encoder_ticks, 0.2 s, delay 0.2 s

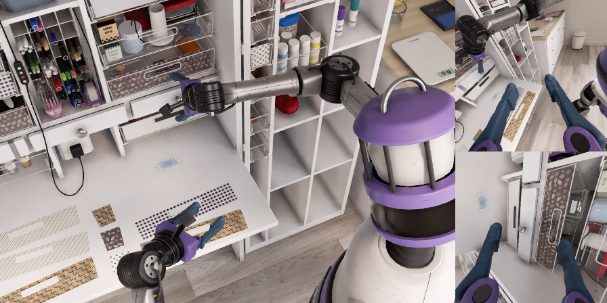R joints 74 50 -74 88 -148 77 1, 672 -418 318, 64 -43 -64, 35 -58 74, 100. L joints 51 19 -44 99 -78 70 -44, 437 -54 385, -22 -90 -37, -97 24 0, 50. Torso joints 310. Camera 128 528 1421, 25 -58 -78, -93 -36 -3
2889,2619,1203,3049,360,2919,2063,100,2634,2269,1542,3178,1158,2843,1548,50,310

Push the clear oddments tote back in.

done
